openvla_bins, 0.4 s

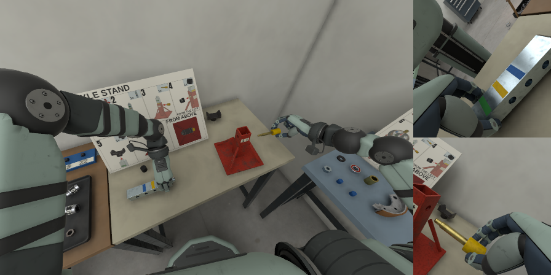R 257 -24 563, -45 33 83, -27 -94 22, 15, tips 13 25 104, 20 53 105, 5 53 105, -8 32 49. L -151 163 551, -1 64 77, -31 -73 60, 25, tips 13 -19 104, 19 -57 106, 5 -57 105, -9 -34 49. Base. Camera 553, 0 -63 -77

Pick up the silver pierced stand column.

128 128 128 128 128 128 0 128 128 128 128 128 128 128 128 128 128 128 128 117 101 89 124 121 133 33 128 127 127 128 128 128 128 128 128 128 127 127 128 128 128
